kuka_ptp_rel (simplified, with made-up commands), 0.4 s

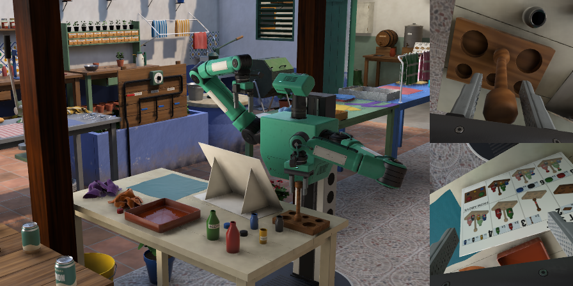R joints 154 39 -98 113 -29 101 -86, 304 -134 441, -4 0 -100, 30 96 -1, 110. L joints 86 61 -68 129 101 -106 -102, 428 266 158, -2 0 -100, 15 -99 -1, 46. Torso joints 514. Base. Camera 2233 1486 887, -71 -66 -24, -68 73 -1

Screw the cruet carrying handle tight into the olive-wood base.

R: PTP_REL {A1 -0.21, A2 0.19, A3 -0.15, A4 0.78, A5 -0.25, A6 -0.62, A7 0.14}
L: PTP_REL {A1 1.07, A2 0.26, A3 -2.13, A4 0.06, A5 -0.34, A6 0.94, A7 45.36}
SET_torso({t1 5.2})
